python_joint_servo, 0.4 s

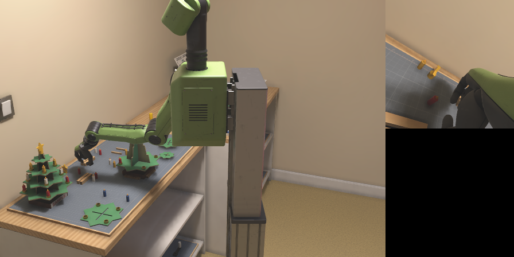R joints 23 26 65 -61 29, 571 -457 56, -8 -11 -99, 80 -59 0, 13, tips 18 27 106, 18 67 108, 7 44 74, -10 40 66. Torso joints 801. Base. Camera 28 1277 949, 3 -92 -38, -100 -2 -1
arm.servo_j([0.405, 0.461, 1.137, -1.061, 0.512])
arm.gripper.move(0.013)
arm.move_thumb(0.018, 0.027, 0.106)
arm.move_index(0.018, 0.067, 0.108)
arm.move_middle(0.007, 0.044, 0.074)
arm.move_ring(-0.010, 0.040, 0.066)
torso.move(0.801)
base.move(0.000, 0.000, 0.000)

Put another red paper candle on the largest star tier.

arm.servo_j([0.507, 0.423, 0.971, -0.957, 0.445])
